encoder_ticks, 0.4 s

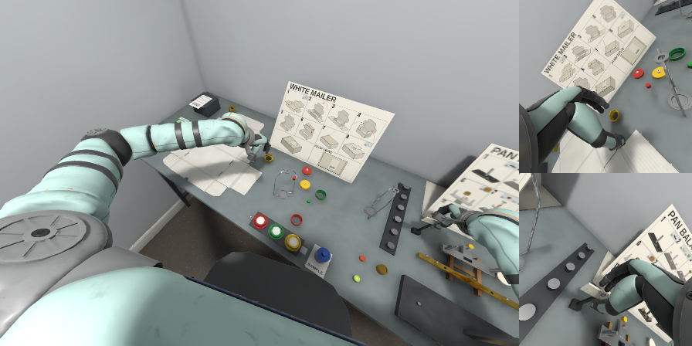R joints 5 54 -7 104 51 -77 66, 445 -449 100, 0 0 -100, 92 -39 0, 24, tips 13 21 105, 18 58 105, 3 58 105. L joints 54 55 -60 105 65 -64 57, 506 155 157, 0 0 -100, -89 45 0, 53, tips 13 -6 104, 17 -72 105, 3 -72 105. Torso joints 317. Base. Head 17 52. Camera 93 21 656, 55 18 -82, 29 -96 -2
2102,2667,1965,3226,2627,1173,2803,24,13,21,105,18,58,105,3,58,105,2658,2677,1361,3248,2789,1319,2694,53,13,-6,104,17,-72,105,3,-72,105,317,0,0,2048,2243,2635

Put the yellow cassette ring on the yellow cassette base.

2103,2694,1986,3262,2672,1127,2824,25,13,19,105,18,59,105,3,59,105,2658,2676,1360,3246,2789,1319,2693,53,13,-6,104,17,-72,105,3,-73,105,317,0,0,2048,2243,2635
